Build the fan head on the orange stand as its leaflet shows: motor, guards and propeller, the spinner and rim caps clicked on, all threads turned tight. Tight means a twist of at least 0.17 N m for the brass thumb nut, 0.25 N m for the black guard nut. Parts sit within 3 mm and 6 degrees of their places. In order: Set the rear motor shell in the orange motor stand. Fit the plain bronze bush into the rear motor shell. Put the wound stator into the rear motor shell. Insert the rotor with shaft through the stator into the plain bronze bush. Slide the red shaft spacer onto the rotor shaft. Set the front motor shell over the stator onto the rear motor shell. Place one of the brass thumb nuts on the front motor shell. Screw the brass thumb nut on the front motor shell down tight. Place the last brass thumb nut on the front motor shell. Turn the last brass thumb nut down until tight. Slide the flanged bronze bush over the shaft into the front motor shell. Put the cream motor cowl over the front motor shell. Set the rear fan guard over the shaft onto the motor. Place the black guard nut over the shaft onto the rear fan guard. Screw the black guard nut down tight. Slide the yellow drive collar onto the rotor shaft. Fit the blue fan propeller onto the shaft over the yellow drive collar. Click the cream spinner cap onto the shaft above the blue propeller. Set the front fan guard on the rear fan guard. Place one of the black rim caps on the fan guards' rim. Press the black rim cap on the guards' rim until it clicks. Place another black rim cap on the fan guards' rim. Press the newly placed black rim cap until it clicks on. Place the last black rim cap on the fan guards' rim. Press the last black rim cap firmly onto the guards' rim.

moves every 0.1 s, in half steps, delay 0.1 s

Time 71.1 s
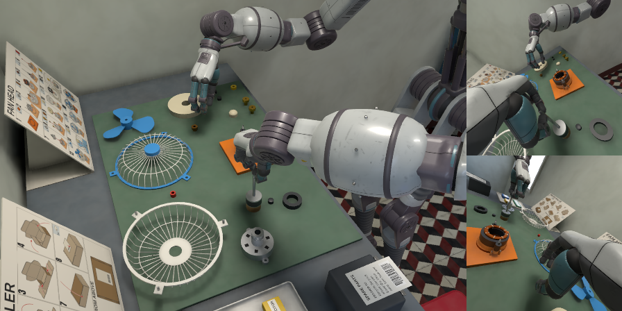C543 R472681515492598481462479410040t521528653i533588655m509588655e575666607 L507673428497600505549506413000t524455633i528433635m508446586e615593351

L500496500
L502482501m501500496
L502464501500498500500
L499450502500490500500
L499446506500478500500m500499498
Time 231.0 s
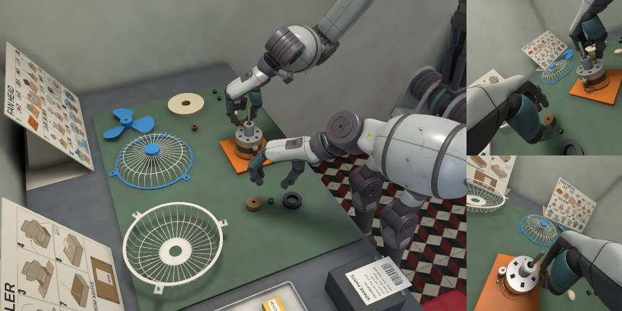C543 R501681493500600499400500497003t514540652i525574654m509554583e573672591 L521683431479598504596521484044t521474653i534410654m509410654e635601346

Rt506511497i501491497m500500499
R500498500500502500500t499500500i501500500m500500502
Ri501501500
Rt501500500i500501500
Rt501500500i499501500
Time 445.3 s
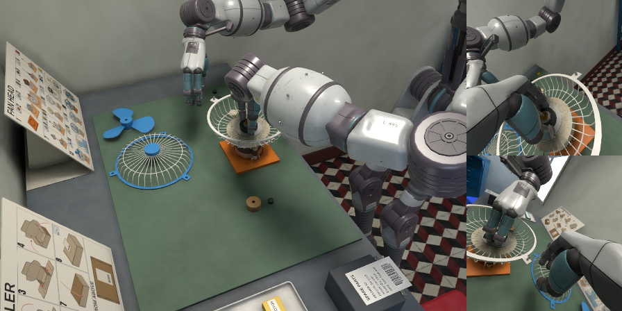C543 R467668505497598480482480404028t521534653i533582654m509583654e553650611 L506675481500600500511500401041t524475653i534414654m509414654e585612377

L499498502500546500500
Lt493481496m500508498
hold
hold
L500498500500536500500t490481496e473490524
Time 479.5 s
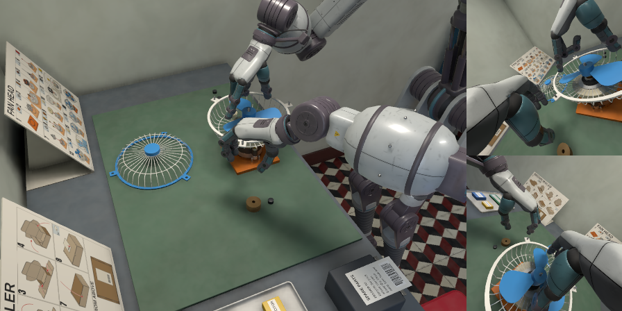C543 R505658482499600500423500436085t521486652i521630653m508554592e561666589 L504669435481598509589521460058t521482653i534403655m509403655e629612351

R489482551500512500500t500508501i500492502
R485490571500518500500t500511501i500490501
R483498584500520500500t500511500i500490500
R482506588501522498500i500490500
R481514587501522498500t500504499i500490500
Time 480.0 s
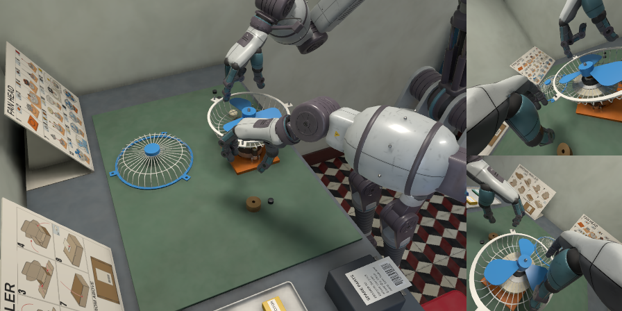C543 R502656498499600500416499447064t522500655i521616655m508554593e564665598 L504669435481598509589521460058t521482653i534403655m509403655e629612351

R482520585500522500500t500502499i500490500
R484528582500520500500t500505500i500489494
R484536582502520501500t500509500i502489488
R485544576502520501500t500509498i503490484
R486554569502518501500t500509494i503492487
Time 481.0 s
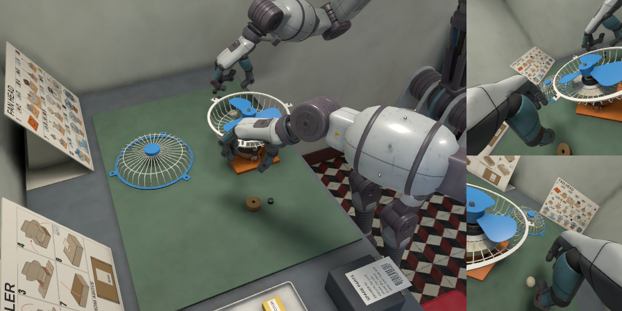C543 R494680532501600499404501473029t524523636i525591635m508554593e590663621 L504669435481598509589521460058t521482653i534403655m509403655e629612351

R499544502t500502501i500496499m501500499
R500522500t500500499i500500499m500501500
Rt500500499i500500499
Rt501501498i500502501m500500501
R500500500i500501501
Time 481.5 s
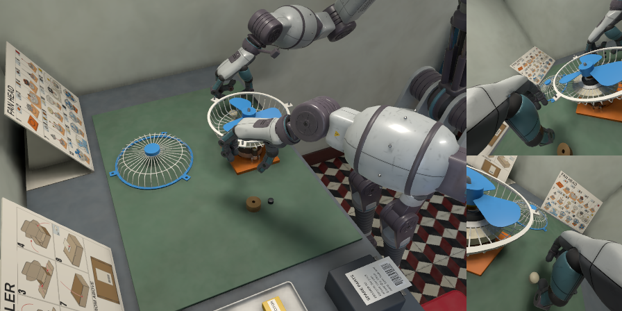C543 R494688532500600500404500473028t524524635i525590634m508555593e594665621 L504669435481598509589521460058t521482653i534403655m509403655e629612351

R500502500
R500514500t500501499
R500528500
R500544500
R500552500
R500554500
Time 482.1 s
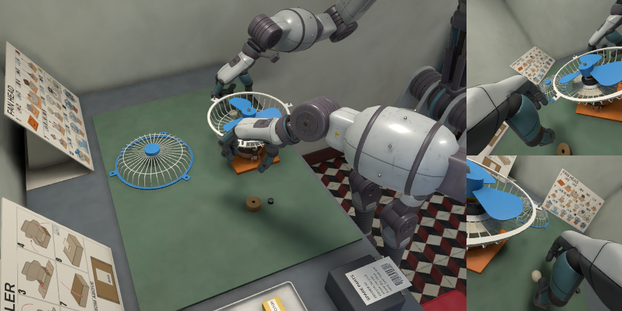C543 R494693532500600500404500473026t524526633i525591635m508554593e596665621 L504669435481598509589521460058t521482653i534403655m509403655e629612351

R500546500
R500538500
R500530500
R500518500
hold
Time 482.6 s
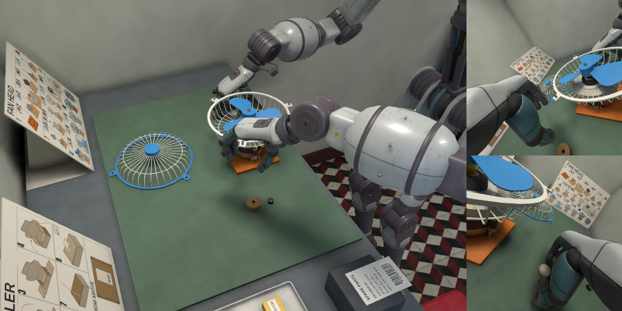C543 R493704532501600500404501473026t524526633i525591635m509554593e600667619 L504669435481598509589521460058t521482653i534403655m509403655e629612351

hold
Rt500502500i500498500
Rt500505500i501495500
hold
Ri501495500
Rt500502500i500495500
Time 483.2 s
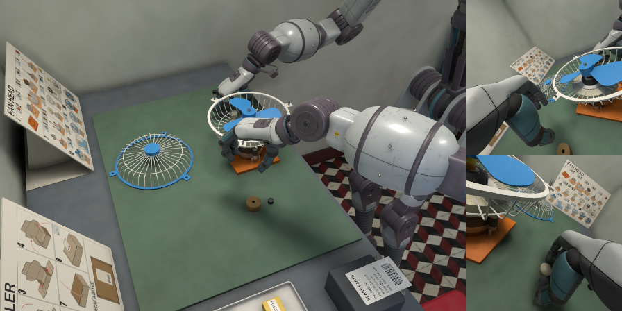C543 R493705532500600500404500473020t524530633i526587635m508554593e601667619 L504669435481598509589521460058t521482653i534403655m509403655e629612351

Ri500495500
Rt499502500i500495500
Rt500503500i501495500
Rt500504500i501495500
Rt500500499i500499499
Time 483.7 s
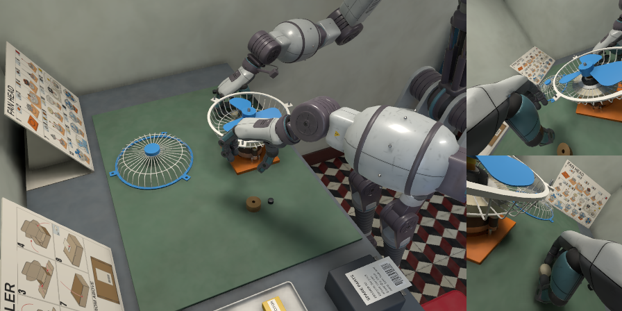C543 R493705532500600500404500473014t524533633i526580635m509554593e601667619 L504669435481598509589521460058t521482653i534403655m509403655e629612351

Rt500502498i500498498m500500498
Rt500504498i500496498m500499496
hold
Rt500505499i501494499m500500496
Ri501494498m500500496
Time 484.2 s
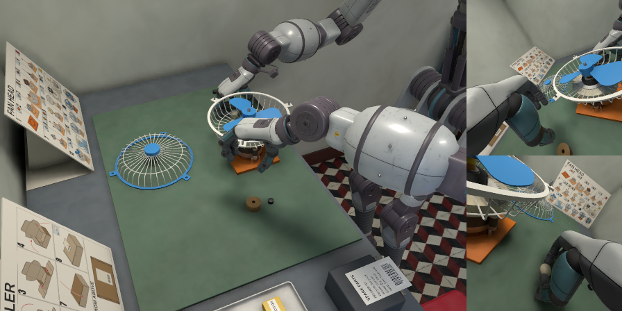C543 R493705532500600500404500473011t524534633i526579635m509553590e601667619 L504669435481598509589521460058t521482653i534403655m509403655e629612351

Ri501493498m500500496
Rm500500496
R500498500
R500484500m500500496
R500464500
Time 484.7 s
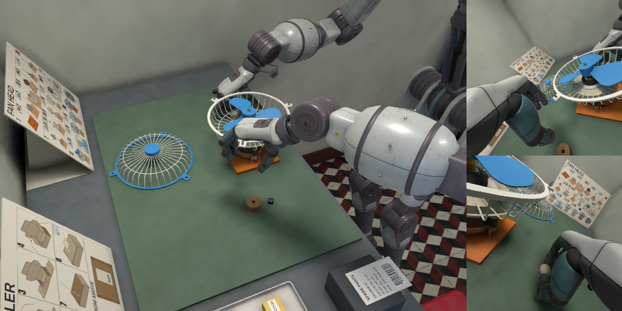C543 R493704532500600500404500473011t524534633i526578636m509554584e601667619 L504669435481598509589521460058t521482653i534403655m509403655e629612351

R499436497t501505498m500501497
R501416494500498500500
R501400485500494500500
R502394474500490500500m500501498
R506398458499484497500
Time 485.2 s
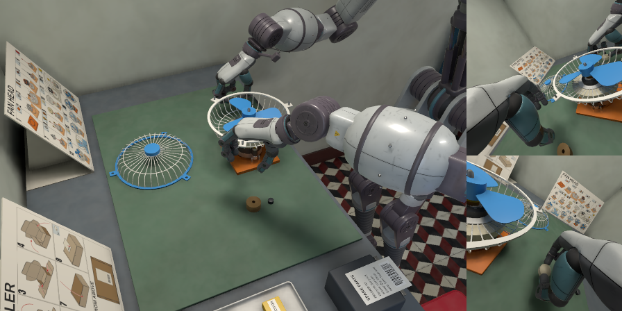C543 R494688531500600500404500472011t525534634i526578636m509555580e594665620 L504669435481598509589521460058t521482653i534403655m509403655e629612351

R510404444499480497500
R513414430501474498500
R515426417500468500500
R518438407500464500500
R519450401498462499500
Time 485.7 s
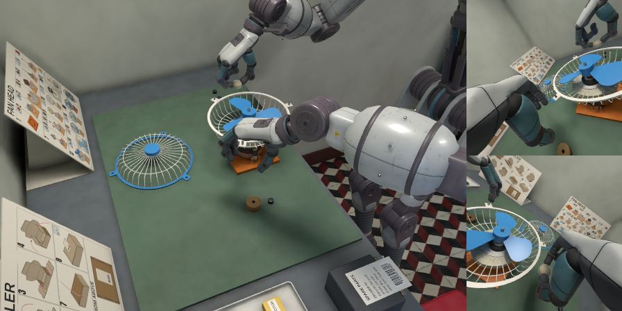C543 R497665516500600500411500454012t525534634i526578636m509556578e576662614 L504669435481598509589521460058t521482653i534403655m509403655e629612351

R519464397499462497500
R519478397499462497500
R518490403498464499500
R516502415498468499500
R511516440498478499500
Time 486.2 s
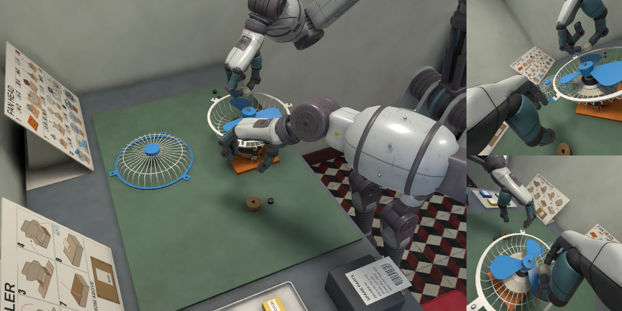C543 R502656491500600501431501428012t525534634i526578636m509556578e559662599 L504669435481598509589521460058t521482653i534403655m509403655e629612351

R506524467498488499500
R502520488498494499500
hold
hold
hold
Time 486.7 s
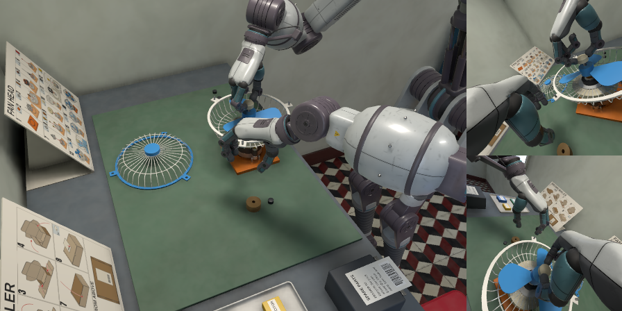C543 R504660482500600501440501420012t525534634i526578636m509556578e558662594 L504669435481598509589521460058t521482653i534403655m509403655e629612351

R502508501
R502514501
R502516501
R500514500
hold
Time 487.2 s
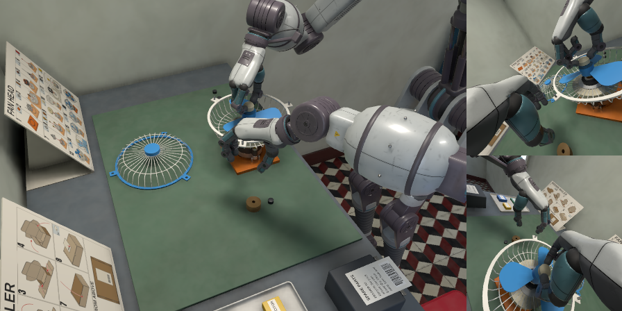C543 R504662483501600500440501420012t525534634i526578636m509556578e559663595 L504669435481598509589521460058t521482653i534403655m509403655e629612351

R500504500
hold
hold
R500506500t501509496i502491496m500500501
R500510500t501513494i503487493
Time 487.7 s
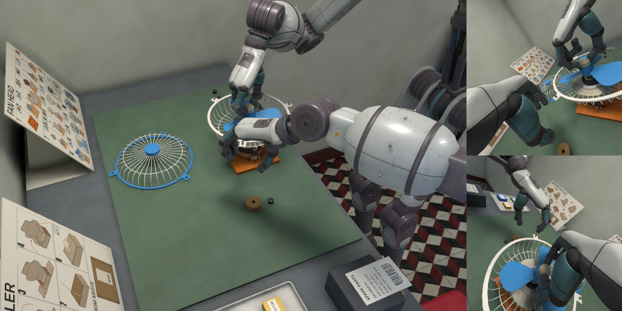C543 R504663483500600500440501420012t525534634i526578636m509556578e560663595 L504669435481598509589521460058t521482653i534403655m509403655e629612351

R500514500
R500516500t501513495
R500516500
hold
hold
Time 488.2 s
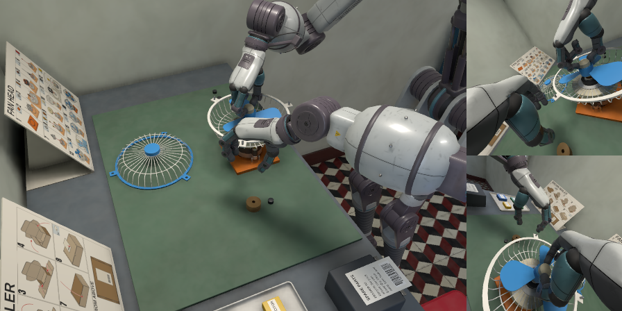C543 R504664483500600500439500420011t524535632i527579635m509556579e560663595 L504669435481598509589521460058t521482653i534403655m509403655e629612351

R500508500t501511496i501488495m500500499
R500502500t501510497i501489496
R498498499t501509497
R498494499i502490496
R500490500t502508497
R500486500i501491497
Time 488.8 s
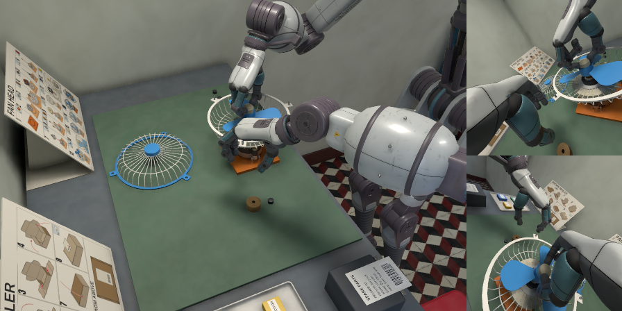C543 R504664483501600501440501420011t524535633i527578635m509556578e560663595 L504669435481598509589521460058t521482653i534403655m509403655e629612351

R500488500
hold
hold
R500504500
R500508500t501506497i501494497
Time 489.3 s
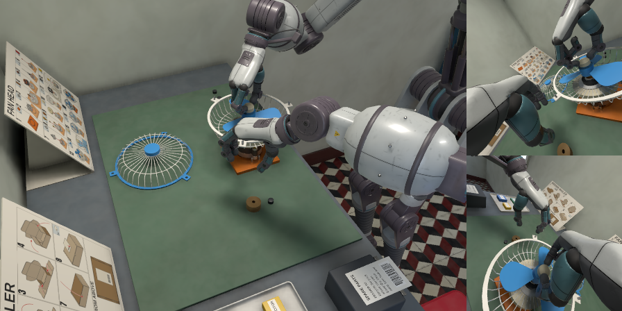C543 R504662483501600500440501420011t525535634i526577635m509556578e559663595 L504669435481598509589521460058t521482653i534403655m509403655e629612351

R500508500t500502499i500498499
Rt500499500i500501500
hold
Rt500498500i500501500
Ri500501500
Rt500496500i499504500
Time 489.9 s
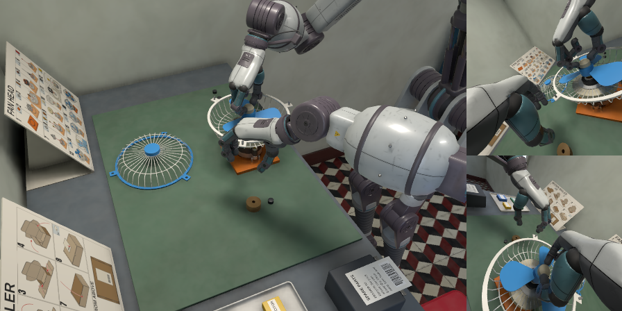C543 R504663482500600500440501420013t524533634i526579635m509556578e559663595 L504669435481598509589521460058t521482653i534403655m509403655e629612351

Rt500493500i499509500m500499504
Ri499509500m500499507
Rt500498500m500501509
Ri500502500m500500508
Rm500500507
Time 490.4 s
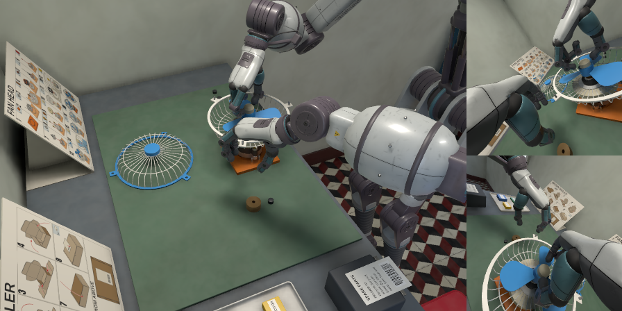C543 R504663482501600500440501420024t524527634i525589635m509555586e559663595 L504669435481598509589521460058t521482653i534403655m509403655e629612351

Rm500499505
hold
hold
R500490500
R500480500
R500474500
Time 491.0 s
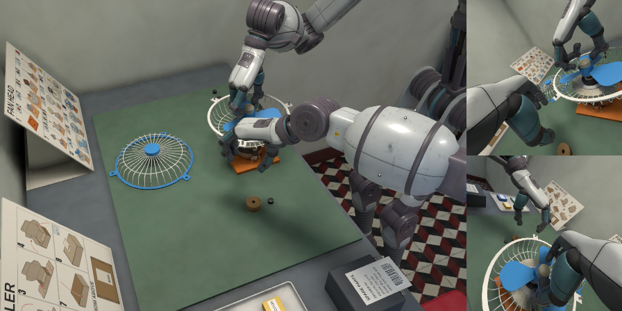C543 R504663483501600500440501420023t524528634i525589635m509554592e559663595 L504669435481598509589521460058t521482653i534403655m509403655e629612351

R500478500
R500486500
hold
hold
hold
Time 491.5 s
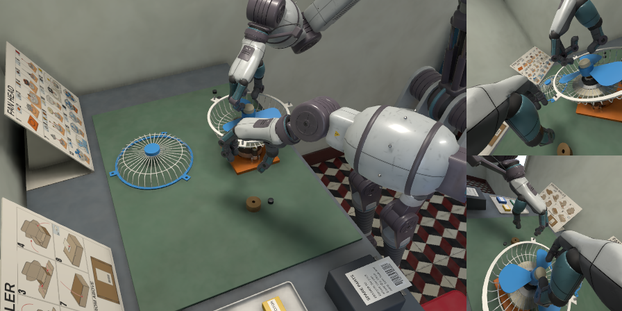C543 R504658483501600500440501420023t524528634i525589635m509554592e557662594 L504669435481598509589521460058t521482653i534403655m509403655e629612351

Rt500500501i500501502m500500501
Rt500494509i500510511m499501514
Rt500479518i502525518m498512538
Rt501468518i504534515m499547556
Rt498466508i508528506m501572545
Rt497479500i507514500m502553523
Ri505505499m502530502
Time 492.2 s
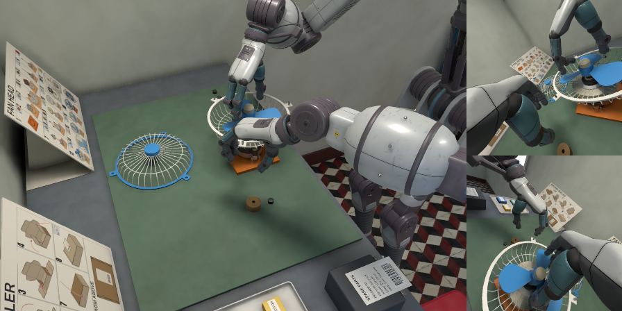C543 R504658483501600500440501420094t524496654i529625655m507596651e557662594 L504669435481598509589521460058t521482653i534403655m509403655e629612351

Rt498497499m501513499
hold
Rt500499500
hold
hold
hold
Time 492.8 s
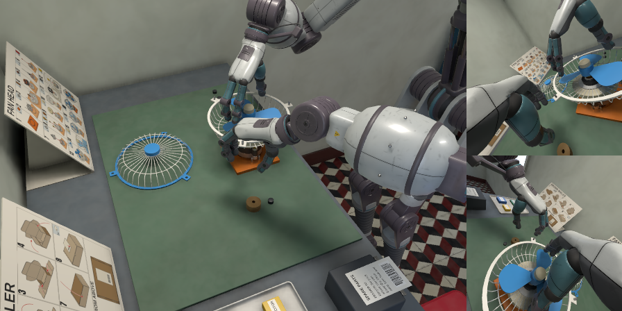C543 R504658483501600500440501420119t521486652i534630654m509630654e557662594 L504669435481598509589521460058t521482653i534403655m509403655e629612351

R489486499t500502500i500496501m500498500
R474474498500502500500t500505501i500492501m500495500
R442474494t500507501i500490501m500492500
R416488492500504500500t500509501i500490500m500490500
R396502492500506500500t500510501i500490500m500489500
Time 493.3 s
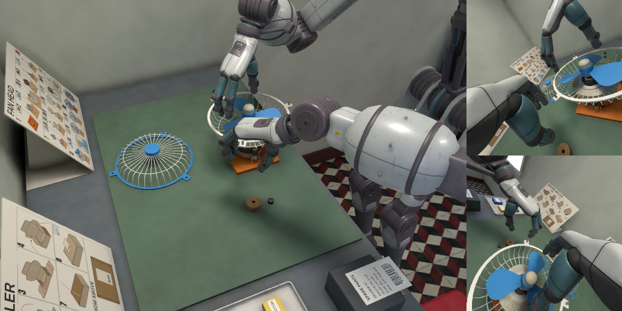C543 R497654482501600500439501421109t522492653i534620655m509624654e553660591 L504669435481598509589521460058t521482653i534403655m509403655e629612351

R389514491499506502500t500511500i500490500m500489500
R387524492499506502500t500511500i500490500m500489500e473490465
R389528491499506502500t500511500i500490500m500489500
R389532491499508502500t500511500i500491500m500489500
R389536491t500509500i500496500m500495500
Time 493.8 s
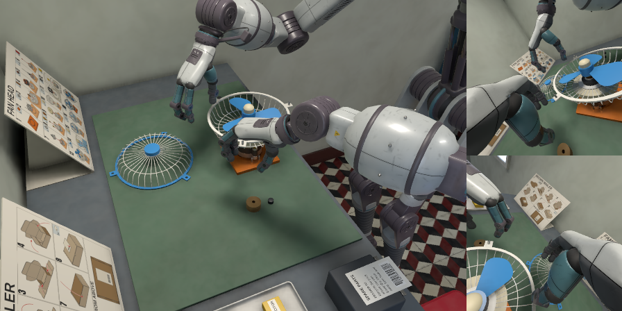C543 R469659479502600500435501424076t522509653i534604655m509606654e544656582 L504669435481598509589521460058t521482653i534403655m509403655e629612351

R391540492499506502500t500503500i500497500m500495500
R391540492498506504500t500503500
R400540492500506504500t500501500i500498500m500498500
R412538491500506504500t499500500m500499500
R432532496t499500500
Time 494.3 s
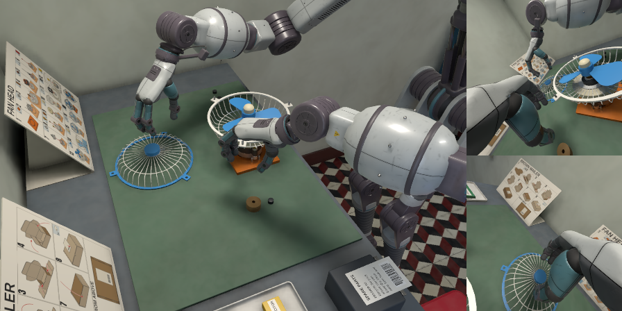C543 R442668476502600500431501428063t522516653i534599655m509600654e535651572 L504669435481598509589521460058t521482653i534403655m509403655e629612351

R454526496t500505500i500497500m500497500
R479516498501502503500t500501500i500500499m500499500
Ri500501500
Rm500501500
hold
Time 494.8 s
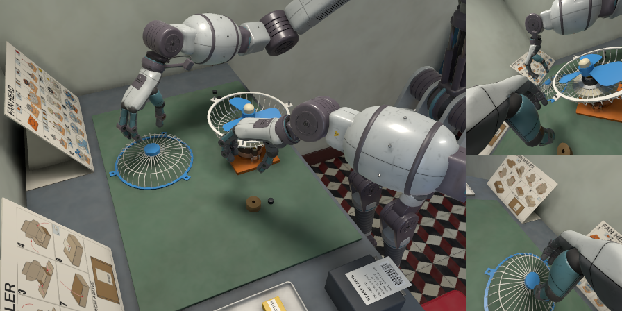C543 R434673475501600500430501429061t521517653i534599655m509599654e532648567 L504669435481598509589521460058t521482653i534403655m509403655e629612351

R499504502
R499514502
R500528500
R503542499
R503550499
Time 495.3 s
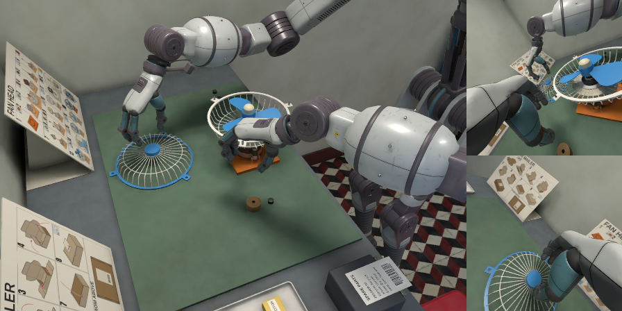C543 R434677475501600500430501429062t521517653i534600655m509599654e533649567 L504669435481598509589521460058t521482653i534403655m509403655e629612351

R502550501
R500546500
R500536500
R500530500
R500518500
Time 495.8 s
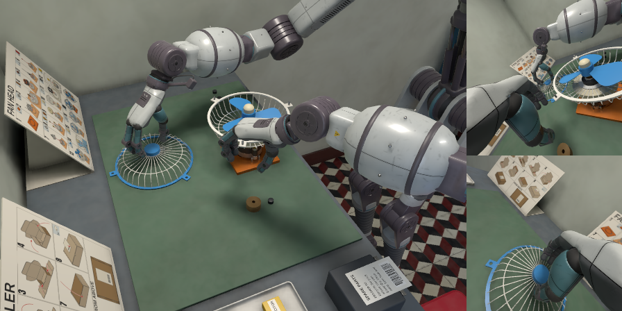C543 R434688475501600500430501429062t521517653i534600655m509599654e536653567 L504669435481598509589521460058t521482653i534403655m509403655e629612351

hold
hold
Rt500502500i500498500m500498500
Rt500505500i500495500m500495500
Rt500505500i500495500
Rt500505500i500494500m500495500
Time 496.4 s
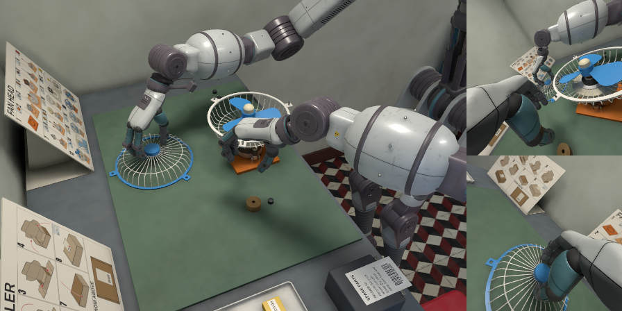C543 R434689475500600500430500429059t521518653i534598655m509597654e537653566 L504669435481598509589521460058t521482653i534403655m509403655e629612351

Rt500504500i500494500m500495500
Rt500504500i500494500m500495500
Rt500504500i500494500m500495500
Rt500504500i500494500m500495500
Rt500505500i500494500m500495500
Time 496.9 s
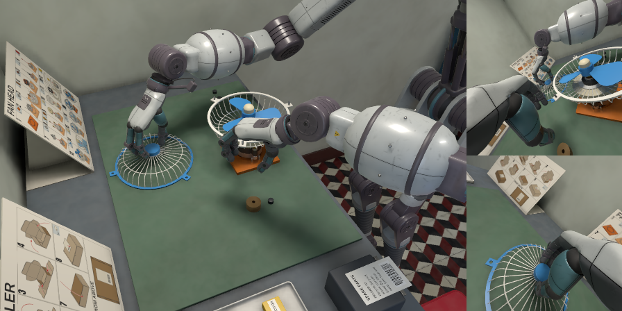C543 R434689475500600500430500429043t521525654i534588655m509589654e537653566 L504669435481598509589521460058t521482653i534403655m509403655e629612351

Rt500501500i500499500m500501500
Rt500509499i499495499m500497499
Rt501518496i499491497m500493497
Rt502524493i498487496m500489496
Rt502523494
Rt502524494i498486497m500488497
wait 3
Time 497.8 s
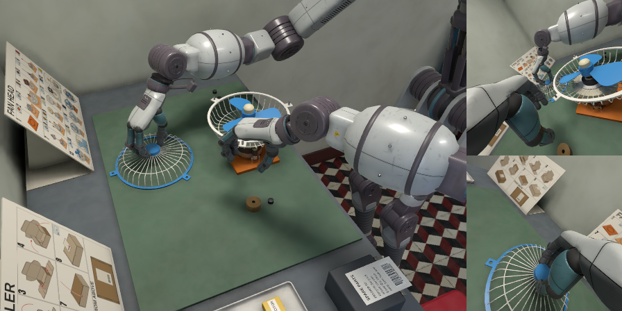C543 R434689475500600500430500429036t521528653i534585655m509586654e537653566 L504669435481598509589521460058t521482653i534403655m509403655e629612351

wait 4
R503480499
R503458499
R500428500
R502410501
R509394500500496500500
R520392501500490500500
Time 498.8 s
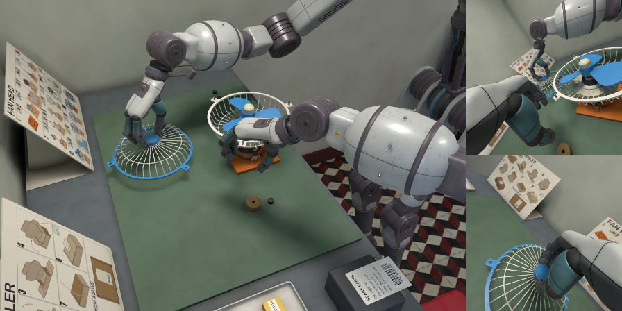C543 R434677475500600500429500429036t521528653i534585655m509585654e534650567 L504669435481598509589521460058t521482653i534403655m509403655e629612351

R538396505501484498500
R556400505501478498500
R574412506499470497500
R585424507499466497500
R593438509499462497500
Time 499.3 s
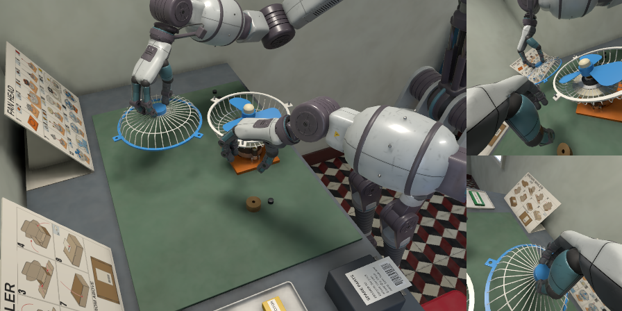C543 R445651476499600500441500419036t521528653i534585655m509585654e530645572 L504669435481598509589521460058t521482653i534403655m509403655e629612351

R596448508501460498500
R598460507502460496500
R601470506500460496500
R600480508500458496500
R600484508499458497500
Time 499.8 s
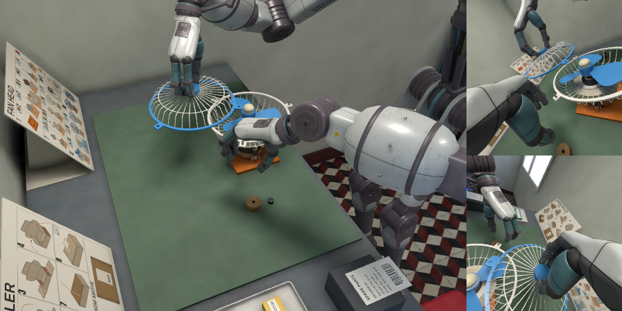C543 R470639478499600500472500404036t521528653i534585655m509585654e531644581 L504669435481598509589521460058t521482653i534403655m509403655e629612351

R600490508499460497500
R598498507500460496500e518514514
R589504507502464496500
R577508505502468496500
R563514504502474496500
